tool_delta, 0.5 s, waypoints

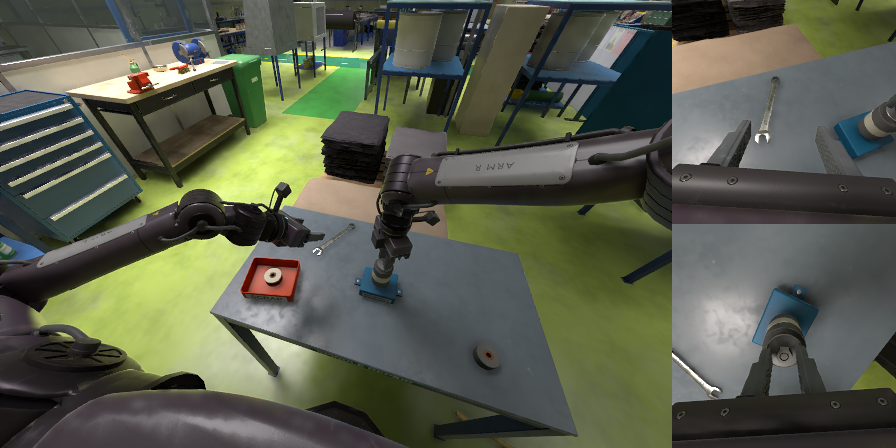R 133 496 350, 0 100 0, 23 0 -97, 26. L -72 450 420, 50 66 57, 75 0 -66, 72. Base. Camera 647, 0 72 70, 100 0 0

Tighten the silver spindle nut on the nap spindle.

R500500500500500457486 L500500500 B500500500
